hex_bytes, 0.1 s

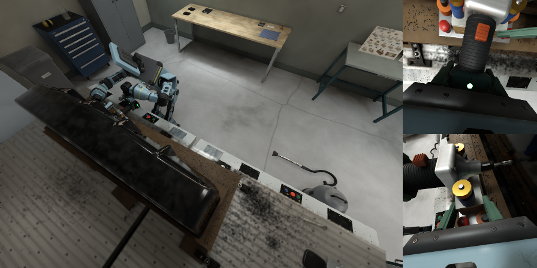R -789 1074 824, 68 62 -39, -50 0 -87, 56. L -665 1040 893, -18 95 -25, -79 1 61, 70. Base. Camera 1383, 0 87 50, 100 -1 0

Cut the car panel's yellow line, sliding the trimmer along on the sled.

7E18007D9800800800DAB80B8327F7800800800744800800800
